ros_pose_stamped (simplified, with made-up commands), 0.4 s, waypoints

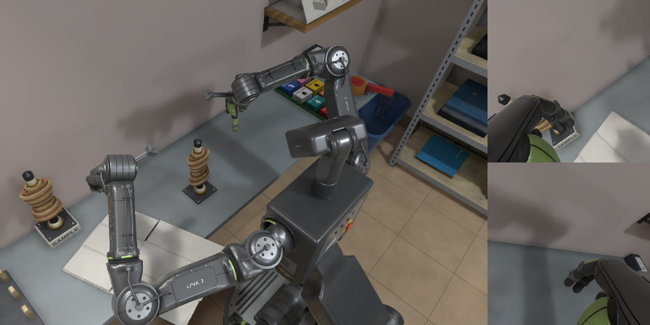R 409 -63 315, -1 -1 -100, 79 -61 0, 70, tips 15 4 124, 24 90 125, 6 89 125, -10 40 66, -21 39 60. L 447 367 284, 0 0 -100, -100 0 0, 60, tips 15 -9 124, 23 -84 125, 7 -84 125, -10 -40 66, -21 -39 59. Base. Camera -205 618 1123, 42 -52 -74, -73 -68 6
right_pose: {position: {x: 0.4092, y: -0.0625, z: 0.3148}, orientation: {x: 0.897, y: 0.441, z: -0.006, w: 0.001}}
right_gripper: {position: 0.0702}
right_thumb: {thumb_x: 0.0151, thumb_y: 0.0042, thumb_z: 0.1244}
right_index: {index_x: 0.0240, index_y: 0.0896, index_z: 0.1250}
right_middle: {middle_x: 0.0062, middle_y: 0.0892, middle_z: 0.1254}
right_ring: {ring_x: -0.0097, ring_y: 0.0401, ring_z: 0.0657}
right_little: {little_x: -0.0210, little_y: 0.0395, little_z: 0.0598}
left_pose: {position: {x: 0.4466, y: 0.3673, z: 0.2838}, orientation: {x: -0.706, y: 0.708, z: 0.000, w: 0.002}}
left_gripper: {position: 0.0601}
left_thumb: {thumb_x: 0.0147, thumb_y: -0.0091, thumb_z: 0.1243}
left_index: {index_x: 0.0233, index_y: -0.0841, index_z: 0.1253}
left_middle: {middle_x: 0.0067, middle_y: -0.0841, middle_z: 0.1253}
left_ring: {ring_x: -0.0101, ring_y: -0.0401, ring_z: 0.0661}
left_little: {little_x: -0.0213, little_y: -0.0394, little_z: 0.0591}
base: {forward: 0.0000, left: 0.0000, turn_left: 0.000}

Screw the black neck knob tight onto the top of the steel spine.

finished: true
